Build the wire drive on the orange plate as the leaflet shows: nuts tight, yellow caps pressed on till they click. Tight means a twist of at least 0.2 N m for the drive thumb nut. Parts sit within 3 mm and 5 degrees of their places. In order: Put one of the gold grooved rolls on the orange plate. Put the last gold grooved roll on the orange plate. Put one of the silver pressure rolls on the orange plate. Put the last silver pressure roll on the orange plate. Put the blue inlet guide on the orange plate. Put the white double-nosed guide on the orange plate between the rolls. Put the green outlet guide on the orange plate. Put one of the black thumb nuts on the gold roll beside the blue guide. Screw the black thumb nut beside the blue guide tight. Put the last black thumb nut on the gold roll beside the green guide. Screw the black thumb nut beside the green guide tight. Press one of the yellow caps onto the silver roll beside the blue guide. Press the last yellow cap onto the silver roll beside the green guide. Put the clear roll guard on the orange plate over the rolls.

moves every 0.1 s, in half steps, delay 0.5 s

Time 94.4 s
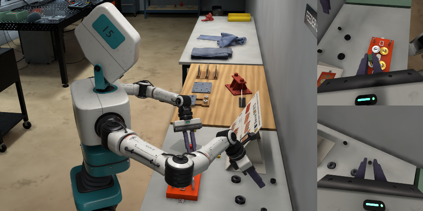C525 R597726543557582506511500401025e512663480 L531732596508579439401501487015e475685693

L487552470500512500500
L496546488499504498500
L499532498
L501518502500500500500
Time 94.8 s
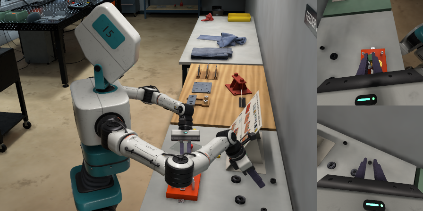C525 R597726543557582506510500401025e512663480 L521736577492579439401500513015e483688679

L501508502
hold
hold
hold
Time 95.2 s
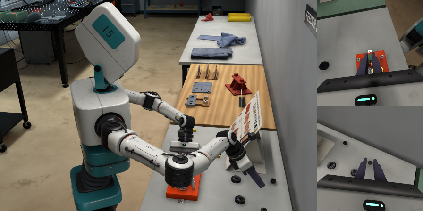C525 R597726543557582506511500401025e512663480 L519747573489579439402501519015e483693675

hold
L500502500
L502504499
L502506499500498500500
L502506499
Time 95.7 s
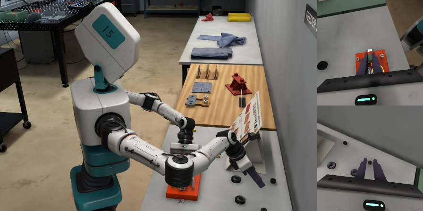C525 R597726543557582506511500401025e512663480 L519747573489579440402501519015e483693675

L500508500
L500508500
L500508500
L500508500
L500508500
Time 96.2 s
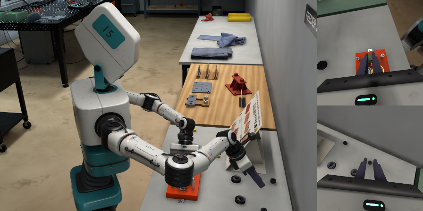C525 R597726543557582506511500401025e512663480 L519748573489579440402501518015e483694674

L500508500
L500506500
hold
hold
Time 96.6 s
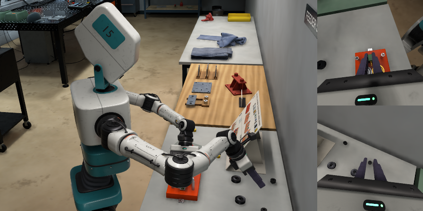C525 R597726543557582506511500401025e512663480 L519750573489579439402501518015e482694674

L500504500501500502514
L500504500501500502510
hold
hold
hold
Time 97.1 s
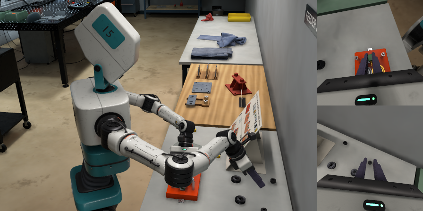C525 R597726543557582506511500401025e512663480 L519751573489579439402501518015e482695674

hold
hold
hold
R510508520502496499519 L502474506499500498500
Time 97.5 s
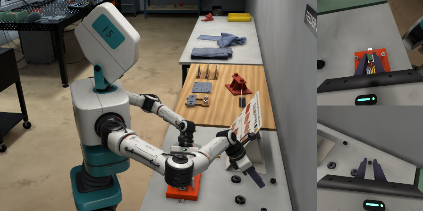C525 R597726543557582506511500401025e512663480 L519752573489579440402500518025e482695674

R524518540500494497500 L502452516499496498500
R536528558499492498500 L507450538500484500500
R541534572500490497500 L511458563500474500500
R545534579502490496500e542514564 L514472583500464500500
R548536584500488497500 L517484596500458500500e451484587
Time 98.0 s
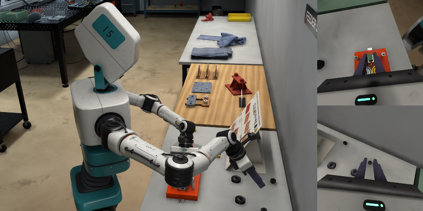C525 R598726544557582507512500401025e513664481 L519749573489579440402500518025e482694674

R552536586500488497500 L518488600501456502500
R549538586502488496500 L518488600501454502500
R546536581502488496500 L518490600501454502500
R544532575502490496500 L516490602501454502500
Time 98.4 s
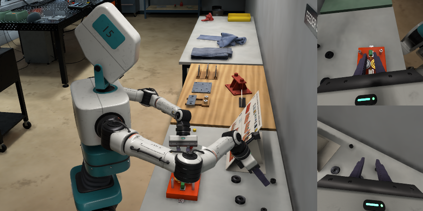C525 R606734560558581511519500402044e522667494 L522740586502579439400501499025e477690689

R537528563502492496500 L516490602500454500500
R530520548502492496500 L516490602500456500500
R519512531 L515490603501456502500
R511508517500498497500 L516490604501454502500
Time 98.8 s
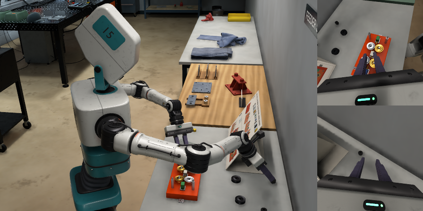C525 R617742578558580517528500404044e530672512 L526738609522580444407501464025e463686705

R506504508 L516490604501454502500
L516490604501454502500
L513490604501454502500
L511490605501454502500e460478516
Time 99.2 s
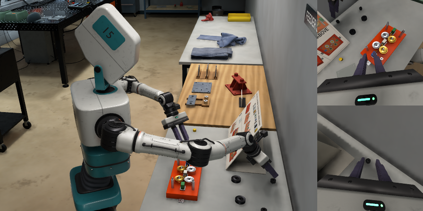C525 R624747589558579520533501405044e531676526 L529735632540580455425501434025e449683715

L513490607501454502500
L513488607500454500500
L510490607500454500500
L510490607501454502500
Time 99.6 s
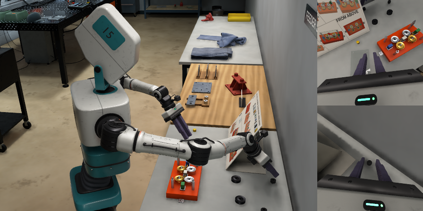C525 R625747591558578521533500406044e531677527 L532732658554580475457500410025e437679720

L510490607501454502500
L510488607501454502500
L508488608501454502500
L507490603500456500500e506488501
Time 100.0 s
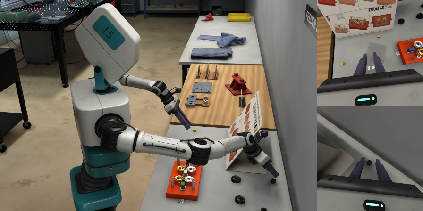C525 R625747590558578521533500406044e531677527 L535730680559581492487499401025e430676723

L506490592500460500500e510490500
L504492576501468502500
L503494556501476502500
L502494539500482500500
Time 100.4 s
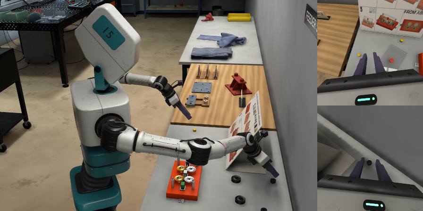C525 R625747590558578521533500406044e531677527 L537728704556582513523500403025e429675723

L500498520
hold
hold
L500500500
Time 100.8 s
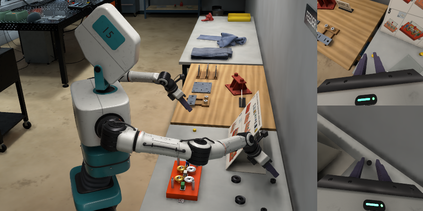C525 R625747590558578521533500406044e531677527 L538726721551582526547499411025e431673723

R500502500
R501512502
R505524503498500501500
R508536504
R511542504
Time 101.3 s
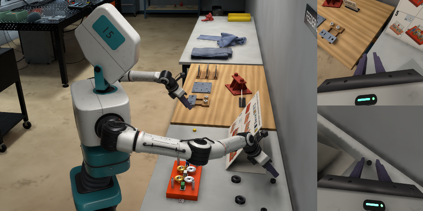C525 R625747590558578521533500406044e531677527 L538726723550582528550499413025e431673723

R511538504
R507530502
R504518502
R504508502
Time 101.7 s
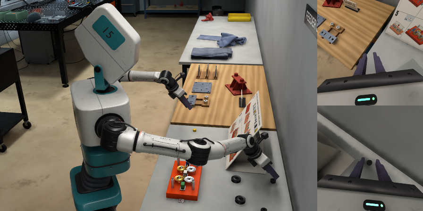C525 R626752591558579520533500406044e531679531 L538726724550582528550499413025e431673723

hold
hold
hold
hold
